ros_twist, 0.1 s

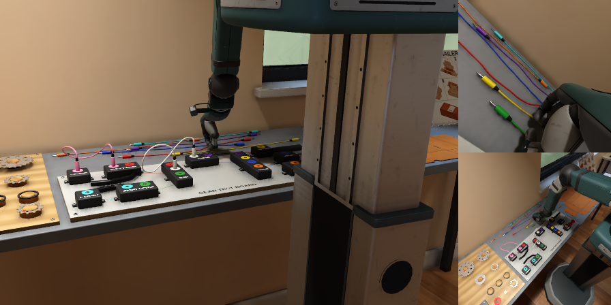R -11 -572 21, -8 0 -100, -4 -100 0, 6, tips 18 32 106, 18 62 108, 6 43 74. Base. Camera 401 660 426, -34 -89 -31, -94 35 2

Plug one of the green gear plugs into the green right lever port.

twist: {linear: {x: 0.117, y: 0.001, z: -0.030}, angular: {x: 0.00, y: 0.00, z: 0.17}}
gripper: {position: 0.006}
thumb: {thumb_x: 0.000, thumb_y: 0.000, thumb_z: 0.000}
index: {index_x: 0.000, index_y: 0.000, index_z: 0.000}
middle: {middle_x: 0.000, middle_y: 0.000, middle_z: 0.000}
cmd_vel: {linear: {x: 0.000, y: 0.000}, angular: {z: 0.00}}
